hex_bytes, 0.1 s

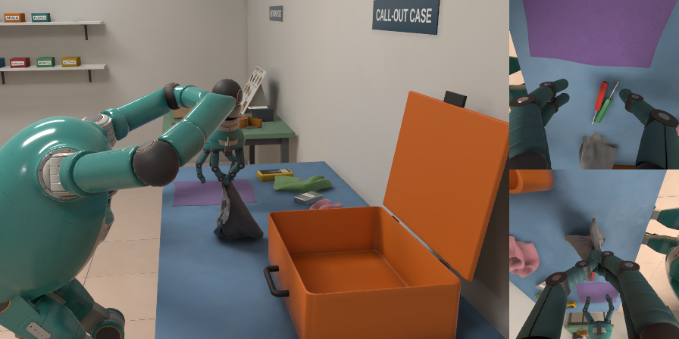R -75 416 1410, -3 97 26, -99 0 -14, 0, tips 0 -3 146, 12 1 147, -12 6 148. L -126 515 1744, 0 100 0, 99 0 15, 74, tips 0 46 145, 12 -45 147, -12 -45 147. Base. Camera 1419, 0 27 96, 100 1 0

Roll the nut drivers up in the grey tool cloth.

82B80F80F800800800FF2800800800800800800800800800800800800800800800679800800800800800800800800800800800800
